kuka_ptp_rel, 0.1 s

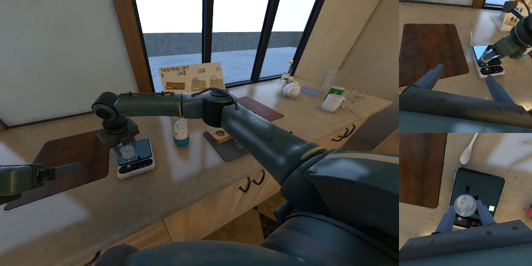R joints 90 6 -90 68 79 -80 42, 568 29 71, 24 7 -97, 35 -93 2, 48. L joints 115 68 -116 130 58 -44 52, 483 187 153, 68 -35 -64, -45 -89 0, 100. Torso joints 351. Base. Camera 105 -42 441, 69 -38 -62, -48 -88 0

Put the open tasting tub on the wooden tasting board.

R: PTP_REL {A1 0.82, A2 0.86, A3 0.69, A4 1.15, A5 0.47, A6 -1.05, A7 0.11}
R: GRIP(42.0)
L: PTP_REL {A1 0.03, A2 0.00, A3 0.02, A4 0.04, A5 0.00, A6 -0.05, A7 0.03}
